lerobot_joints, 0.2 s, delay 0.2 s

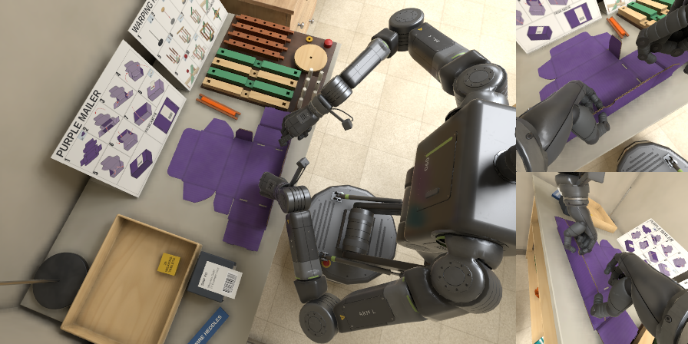R joints 53 56 -73 122 46 -39 27, 413 -105 95, 13 19 -97, 68 70 23, 28, tips 16 17 107, 16 77 107, 6 43 74, -10 40 66, -21 39 59. L joints 41 31 -61 109 37 -69 64, 419 24 37, -21 -33 -92, -97 15 16, 0, tips 18 -36 105, 20 -50 106, 7 -45 64, -10 -44 58, -22 -42 51. Torso joints 323. Base. Camera 400 316 999, 9 -30 -95, -95 -30 0
{"right_j1.pos": 52.6, "right_j2.pos": 56.4, "right_j3.pos": -73.4, "right_j4.pos": 121.6, "right_j5.pos": 45.9, "right_j6.pos": -38.8, "right_j7.pos": 26.5, "right_grip.pos": 29, "right_thumb_x.pos": 16.5, "right_thumb_y.pos": 17.4, "right_thumb_z.pos": 106.7, "right_index_x.pos": 16.1, "right_index_y.pos": 76.6, "right_index_z.pos": 107.3, "right_middle_x.pos": 6.1, "right_middle_y.pos": 43.5, "right_middle_z.pos": 74.4, "right_ring_x.pos": -9.8, "right_ring_y.pos": 40.0, "right_ring_z.pos": 66.4, "right_little_x.pos": -20.6, "right_little_y.pos": 39.4, "right_little_z.pos": 59.4, "left_j1.pos": 41.2, "left_j2.pos": 31.2, "left_j3.pos": -61.1, "left_j4.pos": 109.0, "left_j5.pos": 36.8, "left_j6.pos": -69.5, "left_j7.pos": 64.1, "left_grip.pos": 0, "left_thumb_x.pos": 18.2, "left_thumb_y.pos": -35.7, "left_thumb_z.pos": 105.0, "left_index_x.pos": 19.5, "left_index_y.pos": -50.3, "left_index_z.pos": 106.0, "left_middle_x.pos": 6.7, "left_middle_y.pos": -44.9, "left_middle_z.pos": 64.4, "left_ring_x.pos": -9.9, "left_ring_y.pos": -43.5, "left_ring_z.pos": 57.9, "left_little_x.pos": -21.7, "left_little_y.pos": -41.9, "left_little_z.pos": 51.3, "t1.pos": 322.7, "forward.pos": 0.0, "left.pos": 0.0, "turn_left.pos": 0.0}

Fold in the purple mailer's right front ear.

{"right_j1.pos": 47.8, "right_j2.pos": 56.4, "right_j3.pos": -73.2, "right_j4.pos": 117.7, "right_j5.pos": 39.0, "right_j6.pos": -36.8, "right_j7.pos": 28.2, "right_grip.pos": 29, "right_thumb_x.pos": 16.4, "right_thumb_y.pos": 17.4, "right_thumb_z.pos": 106.7, "right_index_x.pos": 16.0, "right_index_y.pos": 76.5, "right_index_z.pos": 107.3, "right_middle_x.pos": 6.1, "right_middle_y.pos": 43.5, "right_middle_z.pos": 74.5, "right_ring_x.pos": -9.9, "right_ring_y.pos": 40.2, "right_ring_z.pos": 66.2, "right_little_x.pos": -20.3, "right_little_y.pos": 39.4, "right_little_z.pos": 59.4, "left_j1.pos": 40.8, "left_j2.pos": 31.1, "left_j3.pos": -61.5, "left_j4.pos": 108.6, "left_j5.pos": 36.3, "left_j6.pos": -69.3, "left_j7.pos": 64.0, "left_grip.pos": 0, "left_thumb_x.pos": 20.2, "left_thumb_y.pos": -56.7, "left_thumb_z.pos": 93.4, "left_index_x.pos": 23.4, "left_index_y.pos": -34.2, "left_index_z.pos": 94.5, "left_middle_x.pos": 6.8, "left_middle_y.pos": -44.3, "left_middle_z.pos": 63.2, "left_ring_x.pos": -9.9, "left_ring_y.pos": -43.5, "left_ring_z.pos": 55.9, "left_little_x.pos": -21.4, "left_little_y.pos": -41.9, "left_little_z.pos": 51.1, "t1.pos": 322.4, "forward.pos": 0.0, "left.pos": -0.1, "turn_left.pos": 0.0}
